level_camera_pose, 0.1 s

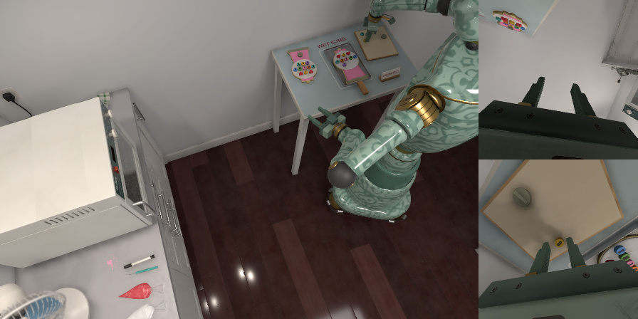R 583 1384 1342, 0 100 0, -21 0 -98, 32. L 239 1257 791, -63 19 76, -77 0 -64, 52. Base. Camera 1428, -7 91 42, 100 8 0
R646846585500600500479500402032 L560814448437519576423500436052 B500500500

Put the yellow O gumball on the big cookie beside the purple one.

hold
